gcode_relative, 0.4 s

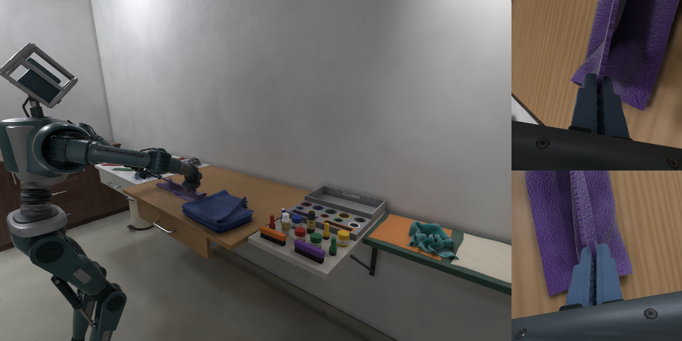R 612 -148 887, 42 59 -69, 85 1 53, 3. L 605 205 880, 74 -33 -59, -63 0 -78, 3. Base. Camera -193 -1348 1403, 71 64 -29, 67 -74 -1

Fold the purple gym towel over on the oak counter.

T1 G91 G1 X-18.2 Y-0.2 Z-14.9 A-0.8 B0.8 C-0.8 S1.2
T2 G91 G1 X-16.7 Y-1.1 Z-15.8 A0.0 B0.7 C0.1 S5.0
